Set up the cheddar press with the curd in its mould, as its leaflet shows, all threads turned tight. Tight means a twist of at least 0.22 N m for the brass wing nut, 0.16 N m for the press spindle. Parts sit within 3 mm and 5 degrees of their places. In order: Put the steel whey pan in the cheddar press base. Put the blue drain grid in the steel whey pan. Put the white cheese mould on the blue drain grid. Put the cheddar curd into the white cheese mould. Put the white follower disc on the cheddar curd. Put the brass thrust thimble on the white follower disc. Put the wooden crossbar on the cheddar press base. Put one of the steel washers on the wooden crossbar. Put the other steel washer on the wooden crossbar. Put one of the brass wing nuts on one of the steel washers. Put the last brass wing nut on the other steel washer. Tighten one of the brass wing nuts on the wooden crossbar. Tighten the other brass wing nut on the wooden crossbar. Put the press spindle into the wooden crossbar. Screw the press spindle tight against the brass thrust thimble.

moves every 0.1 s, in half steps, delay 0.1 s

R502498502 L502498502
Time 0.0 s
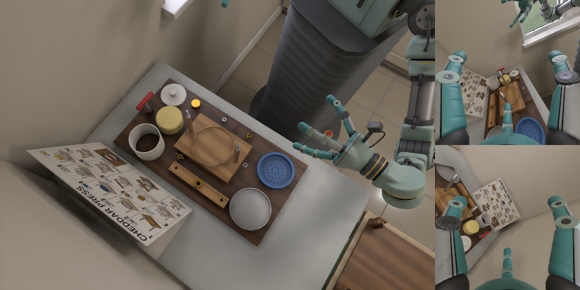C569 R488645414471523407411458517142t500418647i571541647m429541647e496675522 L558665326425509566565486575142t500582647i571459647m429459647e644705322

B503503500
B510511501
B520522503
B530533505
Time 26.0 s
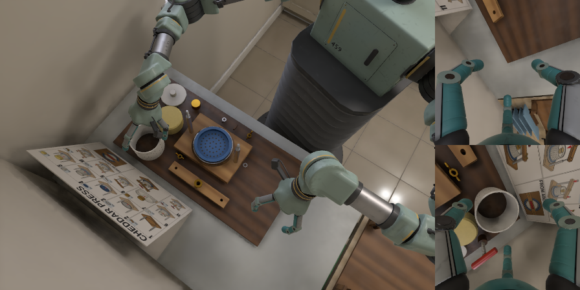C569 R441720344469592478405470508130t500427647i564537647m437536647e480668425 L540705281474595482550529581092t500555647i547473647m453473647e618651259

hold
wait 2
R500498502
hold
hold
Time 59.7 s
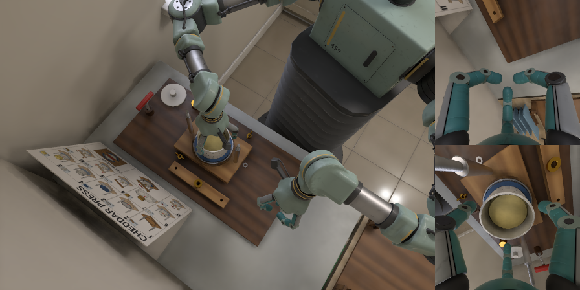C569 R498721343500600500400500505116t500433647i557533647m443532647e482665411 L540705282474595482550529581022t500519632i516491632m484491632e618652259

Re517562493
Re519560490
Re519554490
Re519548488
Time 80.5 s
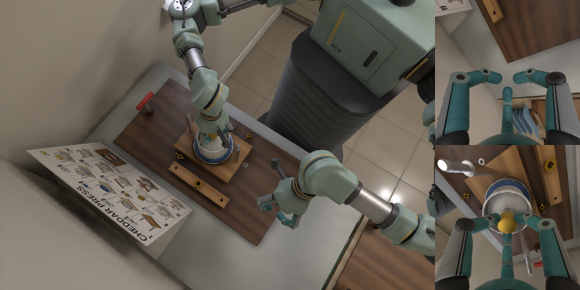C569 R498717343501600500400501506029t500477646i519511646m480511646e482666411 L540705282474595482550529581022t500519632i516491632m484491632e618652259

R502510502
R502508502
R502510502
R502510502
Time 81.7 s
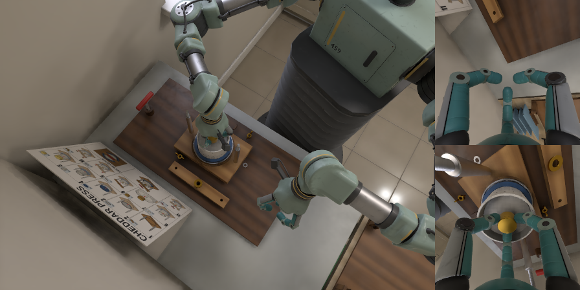C569 R498724343500600499400500506029t500477646i519511646m480511646e483671412 L540705282474595482550529581022t500519632i516491632m484491632e618652259

Rm510493496
hold
hold
Rt500504498i495497498m505497498
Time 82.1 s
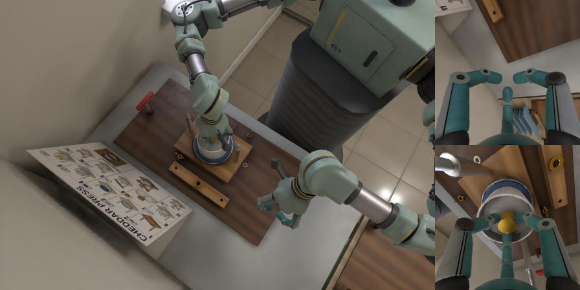C569 R498724343500600499400500506029t500477646i519511646m480510647e483671412 L540705282474595482550529581022t500519632i516491632m484491632e618652259

Rt500501500i500500501m500501500
Rt500498500i501501500m499501500
Rt500497500i502501500m498501500
Rt500496500i503502500m497502500
Rt500495500i505503500m495503500
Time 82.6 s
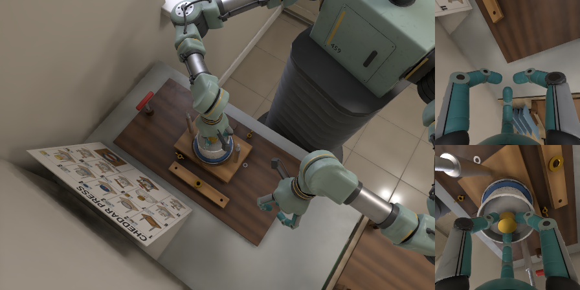C569 R498724343500600499400500506033t500474646i521512647m478512647e483671412 L540705282474595482550529581022t500519632i516491632m484491632e618652259

Rt500497501
hold
hold
hold
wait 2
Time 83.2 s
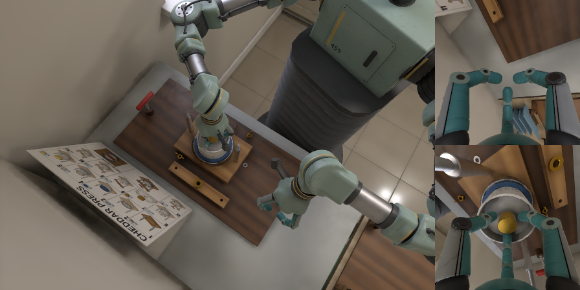C569 R498724343500600499400500506043t500471647i525515647m474515647e483671412 L540705282474595482550529581022t500519632i516491632m484491632e618652259

R500484502498500502500t500492500i507504500m494504500
R500464502492502505500t500490500i508505500m492505500
R498432496483516511500
R497410486477536514500
R493416467477568510500e497466486
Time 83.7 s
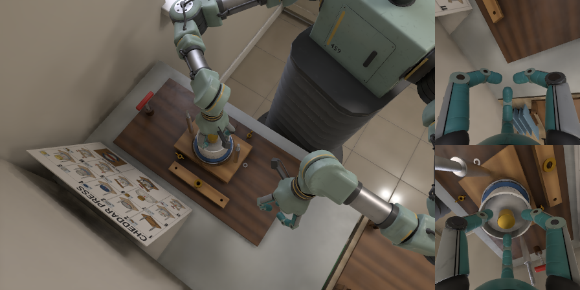C569 R497717342496600493401497511060t500461647i533519647m467519647e481667413 L540705282474595482550529581022t500519632i516491632m484491632e618652259

R488438453480594500500e503470468
R483470442483612492500e508476457
R479486440483618487500e510484455
R479496440483620485500e514492449
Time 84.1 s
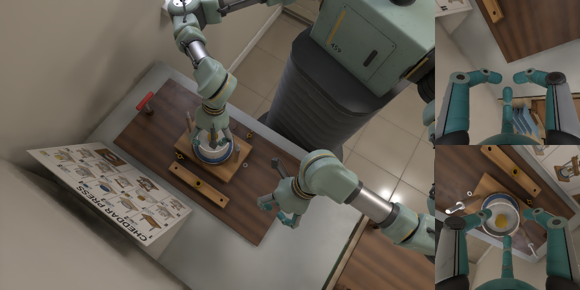C569 R495707335490598486417499555062t500461647i533520647m466519647e482663409 L540705282474595482550530581022t500519632i516491632m484491632e618652259

R479496440483620483500e516500451
R481498440483620483500e519496447
R481500440484620481500e521496446
R481512440488618481500e525502444
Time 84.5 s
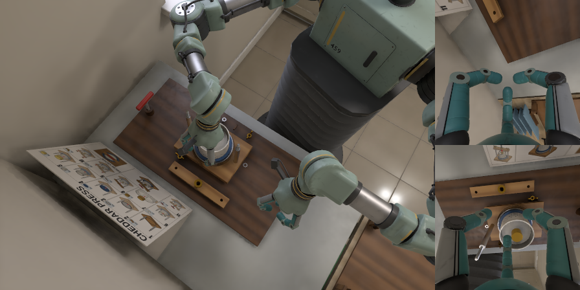C569 R491707323489598485476512596062t500461647i533520647m466519647e484662401 L540705282474595482550529581022t500519632i516491632m484491632e618652259

R481532442492614479500e529512440
R484574454502592482500e535534439
R489610467510566483500
R493630483515534485500
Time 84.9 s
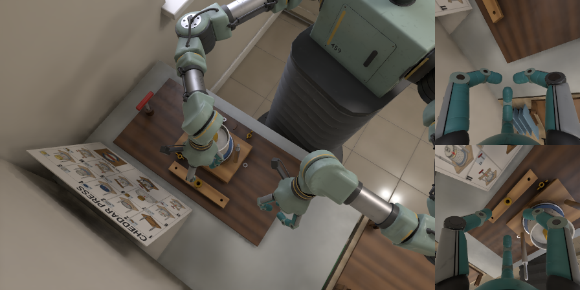C569 R487712313491599487544516588062t500461647i533520647m466519647e489663391 L540705282474595482550529581022t500519632i516491632m484491632e618652259

R499624494517514487500
R500596502513504491500
R502564504508500495500
R502530504
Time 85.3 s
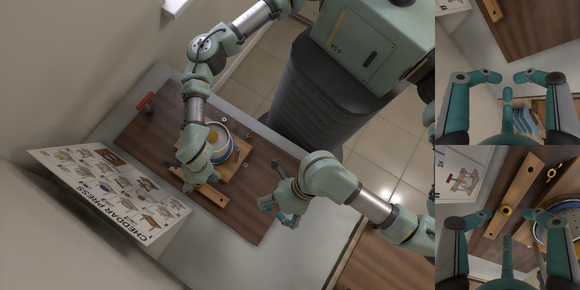C569 R487735310499600498558502581062t500461647i533520647m466519647e496673382 L540705282474595482550529581022t500519632i516491632m484491632e618652259

R502510504
R500500504500500500500
hold
hold
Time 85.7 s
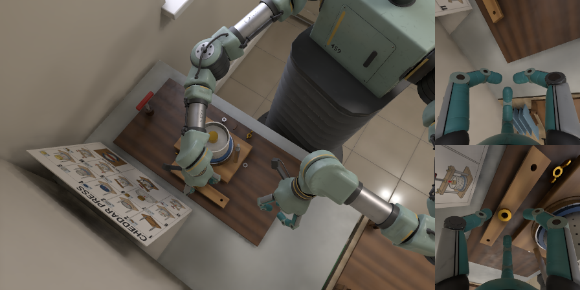C569 R487739311500600500558501582062t500461647i533520647m466519647e498675381 L540705282474595482550529581022t500519632i516491632m484491632e618652259

R502504504
R504514504
R503532506
R502544504
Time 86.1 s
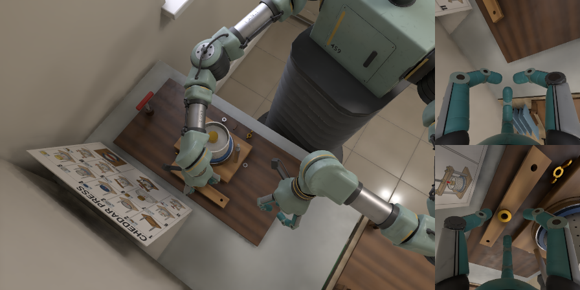C569 R487740311500600500558500582062t500461647i533520647m466519647e498675381 L540705282474595482550529581022t500519632i516491632m484491632e618652259

R502542504
R502532502
hold
R502504504
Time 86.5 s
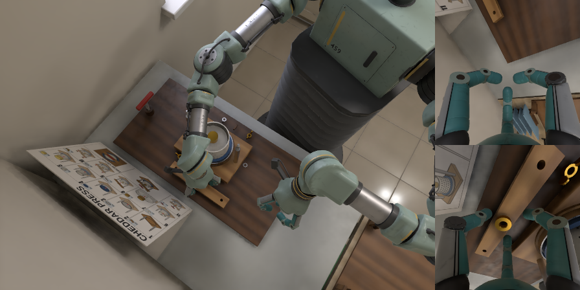C569 R487748311500600500558500581062t500461647i533520647m466519647e500679380 L540705282474595482550529581022t500519632i516491632m484491632e618652259

hold
hold
hold
hold
hold
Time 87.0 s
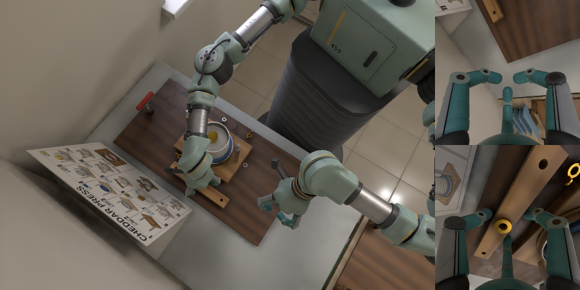C569 R487748311500600500558500581062t500461647i533520647m466519647e500680380 L540705282474595482550529581022t500519632i516491632m484491632e618652259

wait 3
Rt500509500i492495500m508496500
Rt500513500i489494500m511494500
Rt500513500i489494500m511494500
Rt500503498i497498498m504498498
Rt500510495i490492494m510492494
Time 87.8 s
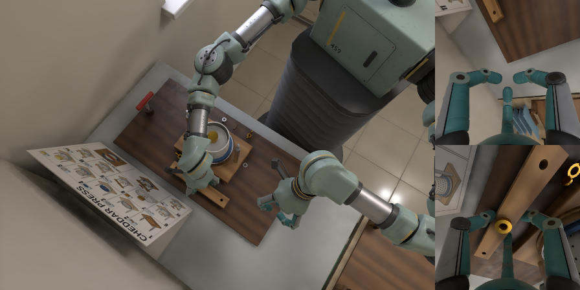C569 R487748311500600500558500581046t500468648i526516647m474517648e500680380 L540705282474595482550529581022t500519632i516491632m484491632e618652259

Rt500518492i483486490m518486490
Rt500521491i482486490m518486490
Rt500523491i483487491m517487491
Rt500522492
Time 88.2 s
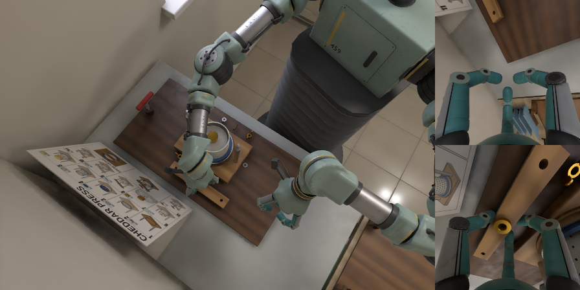C569 R487749311500600500558500581034t500468646i516514643m484514643e500680380 L540705282474595482550529581022t500519632i516491632m484491632e618652259

Ri490487494
hold
hold
R502480504
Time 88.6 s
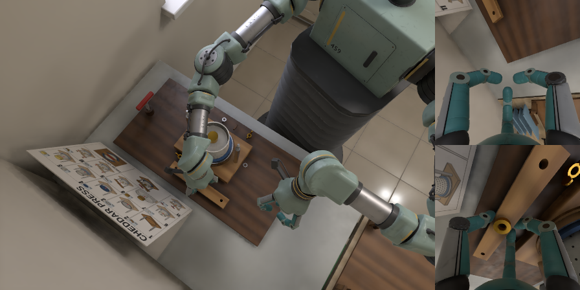C569 R487749311500600500558500581029t500468647i510514641m489514641e500680380 L540705282474595482550529581022t500519632i516491632m484491632e618652259

R502462504
R500426504
R499396506
R503364512e473432508
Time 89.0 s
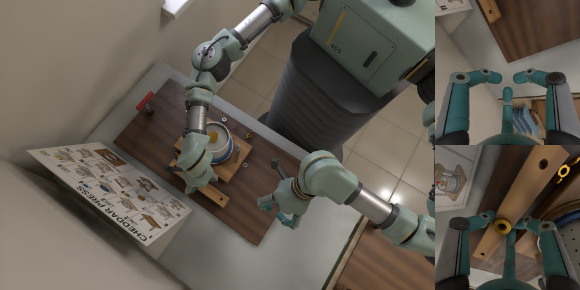C569 R487741311500600500558500581029t500468647i510514642m489514641e498677381 L540705282474595482550529581022t500519632i516491632m484491632e618652259

R508350525e468422517
R520354550
R527366579
R537388608m506488495
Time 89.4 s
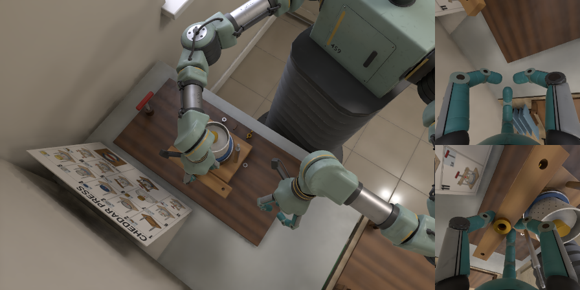C569 R489716316499600499558501582029t500468647i510514642m490514641e492664386 L540705281474595482550529581022t500519632i516491632m484491632e618652259

R544404624
R546424624
R543442612
R531470581
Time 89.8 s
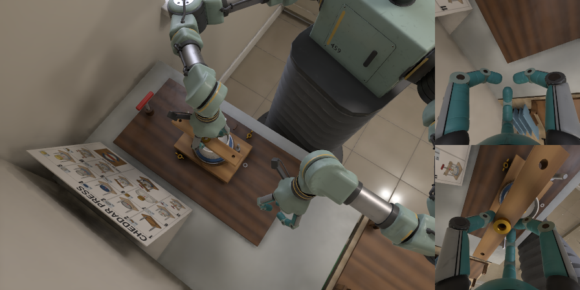C569 R496700336499600499558501581029t500468647i510514641m490514641e483655403 L540705282474595482550529581022t500519632i516491632m484491632e618652259

R518496550
R508508523
R503506508
hold
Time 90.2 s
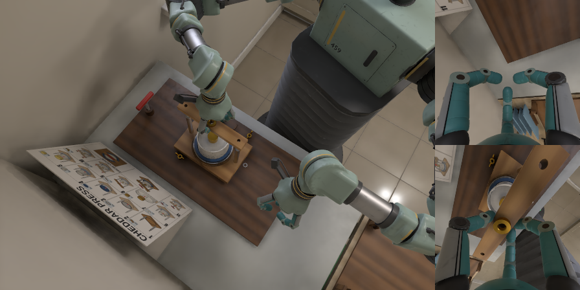C569 R499699345500600499558501581029t500468647i510514641m490514641e481654411 L540705282474595482550529581022t500519632i516491632m484491632e618652259

hold
hold
hold
R502498502
R502502502496500504500
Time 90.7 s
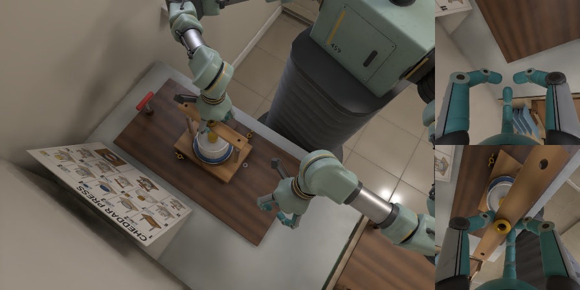C569 R499699345500600500558500581029t500468647i510514641m490514641e481654411 L540705282474595482550529581022t500519632i516491632m484491632e618652259

R502506502491500507500i494486494m505487495
R504508502491498507500
R504510502494498505500
R502510502
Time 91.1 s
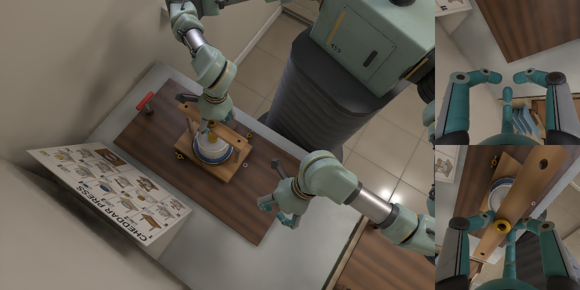C569 R499701345496600496557505582029t500468647i510514641m490514641e480656413 L540705282474595482550529581022t500519632i516491632m484491632e618652259

R502510502498500502500
R502510502e502520498
R502510502e502518496
R502510502
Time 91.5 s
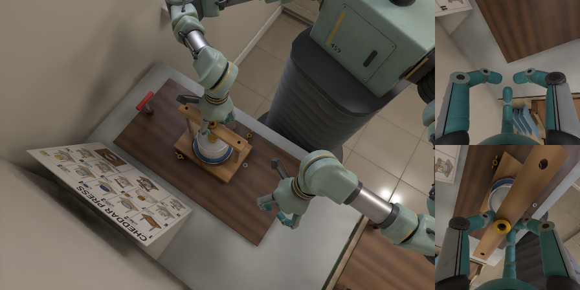C569 R499703345495600495557507582028t500468647i510514641m490514641e480658413 L540705282474595482550529581022t500519632i516491632m484491632e618652259

R502508502
R502508502
R502508502
R502510502
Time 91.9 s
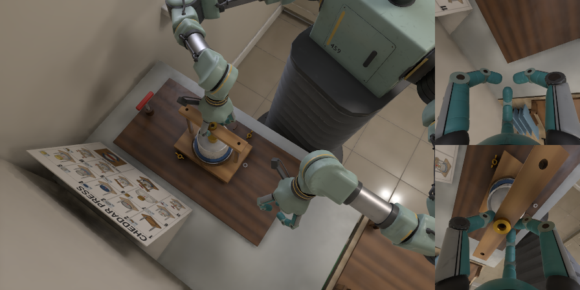C569 R499706345495600495557507582029t500468647i510514641m490514641e481661413 L540705282474595482550529581022t500519632i516491632m484491632e618652259

R500510502
R500510502
R502508502
R502508502
